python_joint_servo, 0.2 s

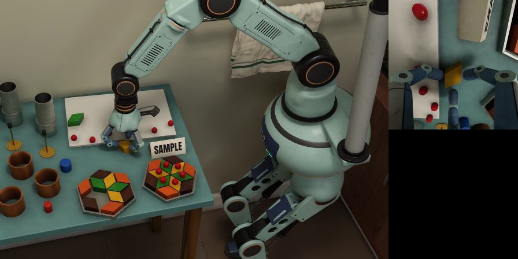R joints 3 38 99 1 34 -69, 495 -29 25, 1 0 -100, 42 91 0, 40, tips 0 -28 133, 24 14 133, -24 14 133. Torso joints 250. Base. Camera 638 1125 1248, -21 -68 -70, -97 22 8
arm.servo_j([0.055, 0.664, 1.723, 0.016, 0.591, -1.200])
arm.gripper.move(0.040)
arm.move_thumb(0.000, -0.028, 0.133)
arm.move_index(0.024, 0.014, 0.133)
arm.move_middle(-0.024, 0.014, 0.133)
torso.move(0.250)
base.move(0.000, 0.000, 0.000)

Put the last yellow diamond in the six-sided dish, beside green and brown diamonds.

arm.servo_j([0.054, 0.671, 1.728, 0.015, 0.576, -1.187])
arm.gripper.move(0.030)
arm.move_thumb(0.000, -0.022, 0.133)
arm.move_index(0.019, 0.011, 0.133)
arm.move_middle(-0.019, 0.011, 0.133)
